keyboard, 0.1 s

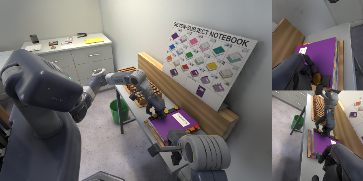R 126 479 264, 0 100 0, -1 0 100, 19, tips 17 24 106, 17 70 108, 6 44 74, -10 41 66, -21 39 60. L 98 550 501, 0 100 1, -88 0 48, 19, tips 16 -24 106, 18 -71 107, 6 -44 72, -10 -41 64, -22 -39 58. Base. Camera 594, 0 60 80, 100 1 0

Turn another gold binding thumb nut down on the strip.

R> x1 L> a1 q10 x1 little 1 0 1
